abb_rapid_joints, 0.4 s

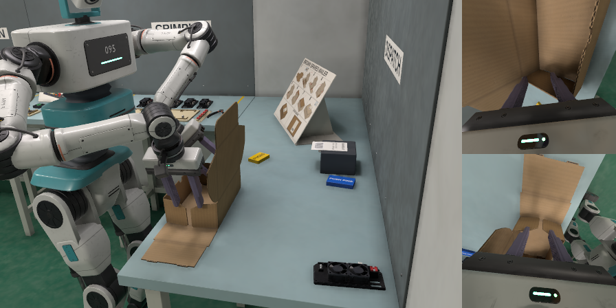R joints 55 51 -58 98 -94 83 123, 461 -202 83, -2 36 -93, -99 -12 -3, 51. L joints 96 -7 -126 104 -124 87 -133, 455 26 67, 64 27 -72, -71 -15 -69, 61. Torso joints 388. Base. Camera 883 -972 564, -34 86 -38, 94 34 -5
T_ROB_R: MoveAbsJ [54.7,51.4,-58.3,98.4,-93.8,82.7,122.6], vmax, fine, tool0;
T_ROB_R: g_MoveTo 51.5;
T_ROB_L: MoveAbsJ [96.3,-7.0,-126.2,104.5,-123.7,86.9,-133.3], vmax, fine, tool0;
T_ROB_L: g_MoveTo 60.8;
Set_torso [388.1];
Set_base [0.0,0.0,0.0];

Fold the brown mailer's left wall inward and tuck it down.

T_ROB_R: MoveAbsJ [54.3,50.9,-59.1,97.7,-94.6,82.8,122.5], vmax, fine, tool0;
T_ROB_R: g_MoveTo 52.0;
T_ROB_L: MoveAbsJ [95.0,-7.2,-127.6,102.9,-123.5,86.2,-134.0], vmax, fine, tool0;
T_ROB_L: g_MoveTo 60.5;
Set_torso [386.9];
Set_base [0.1,0.2,0.0];
